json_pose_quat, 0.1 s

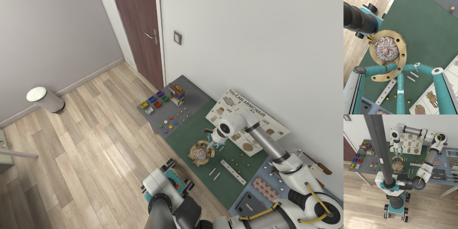R 408 14 1009, -5 -2 -100, 100 5 -5, 14, tips 0 -16 200, 9 7 199, -10 6 199. Base. Camera 114 41 1773, 30 33 -89, 74 -68 0
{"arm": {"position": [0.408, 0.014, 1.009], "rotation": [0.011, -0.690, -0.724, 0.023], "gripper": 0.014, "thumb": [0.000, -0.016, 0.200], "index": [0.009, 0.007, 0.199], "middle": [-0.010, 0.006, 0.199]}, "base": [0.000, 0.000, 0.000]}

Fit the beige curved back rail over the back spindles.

{"arm": {"position": [0.408, 0.014, 1.006], "rotation": [0.011, -0.689, -0.724, 0.024], "gripper": 0.000, "thumb": [0.000, -0.009, 0.197], "index": [0.008, 0.002, 0.198], "middle": [-0.008, 0.001, 0.198]}}
